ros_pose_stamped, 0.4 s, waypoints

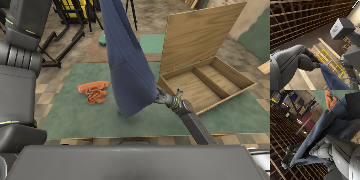R 359 -86 368, 12 42 90, 24 87 -44, 0, tips 13 41 104, 20 37 104, 5 42 106, -8 36 47, -18 35 43. L 389 52 662, -46 -65 -61, 35 50 -80, 0, tips 12 -33 105, 18 -43 106, 3 -42 107, -10 -38 102, -23 -39 92. Base. Head 0 56. Camera 125 0 678, 56 0 -83, 0 -100 0
right_pose: {position: {x: 0.3585, y: -0.0856, z: 0.3678}, orientation: {x: -0.222, y: 0.030, z: -0.131, w: 0.966}}
right_gripper: {position: 0.0000}
right_thumb: {thumb_x: 0.0132, thumb_y: 0.0409, thumb_z: 0.1040}
right_index: {index_x: 0.0197, index_y: 0.0372, index_z: 0.1038}
right_middle: {middle_x: 0.0051, middle_y: 0.0418, middle_z: 0.1061}
right_ring: {ring_x: -0.0081, ring_y: 0.0360, ring_z: 0.0468}
right_little: {little_x: -0.0184, little_y: 0.0352, little_z: 0.0427}
left_pose: {position: {x: 0.3888, y: 0.0521, z: 0.6616}, orientation: {x: -0.270, y: -0.855, z: 0.423, w: 0.134}}
left_gripper: {position: 0.0000}
left_thumb: {thumb_x: 0.0116, thumb_y: -0.0328, thumb_z: 0.1047}
left_index: {index_x: 0.0183, index_y: -0.0427, index_z: 0.1056}
left_middle: {middle_x: 0.0026, middle_y: -0.0421, middle_z: 0.1068}
left_ring: {ring_x: -0.0104, ring_y: -0.0379, ring_z: 0.1021}
left_little: {little_x: -0.0228, little_y: -0.0394, little_z: 0.0919}
base: {forward: 0.0000, left: 0.0000, turn_left: 0.000}
head: {pan: -0.001, tilt: 0.977}

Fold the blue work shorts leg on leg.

right_pose: {position: {x: 0.3593, y: -0.0858, z: 0.3682}, orientation: {x: -0.222, y: 0.030, z: -0.131, w: 0.966}}
right_thumb: {thumb_x: 0.0207, thumb_y: 0.0833, thumb_z: 0.0708}
right_index: {index_x: 0.0107, index_y: 0.0169, index_z: 0.0902}
right_middle: {middle_x: 0.0014, middle_y: 0.0167, middle_z: 0.0870}
right_ring: {ring_x: -0.0082, ring_y: 0.0358, ring_z: 0.0470}
right_little: {little_x: -0.0179, little_y: 0.0345, little_z: 0.0433}
left_pose: {position: {x: 0.3890, y: 0.0523, z: 0.6615}, orientation: {x: -0.270, y: -0.854, z: 0.423, w: 0.135}}
left_thumb: {thumb_x: 0.0213, thumb_y: -0.0789, thumb_z: 0.0701}
left_index: {index_x: 0.0147, index_y: -0.0163, index_z: 0.0897}
left_middle: {middle_x: 0.0052, middle_y: -0.0249, middle_z: 0.0963}
left_little: {little_x: -0.0229, little_y: -0.0401, little_z: 0.0919}
base: {forward: 0.0000, left: 0.0004, turn_left: 0.000}
